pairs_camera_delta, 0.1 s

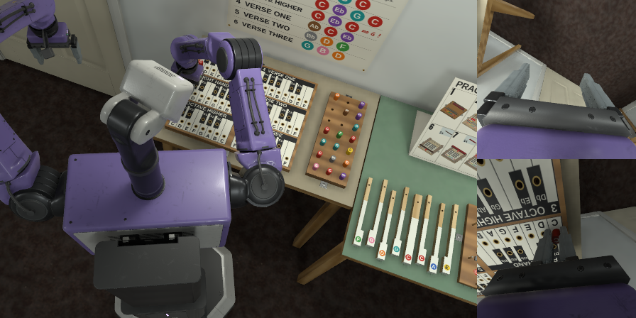R -172 -242 1460, -8 40 91, -94 -33 6, 15. L -509 -288 1219, -8 40 91, -99 4 -11, 94. Base. Camera 1290, 8 -40 -91

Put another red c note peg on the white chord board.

R: position x=+0 y=+1 z=+2 rotation rx=+0.1 ry=+0.0 rz=+0.0 grip=-7 | L: position x=+0 y=+0 z=+0 | base forward=+0 left=+0 turn_left=+0.0
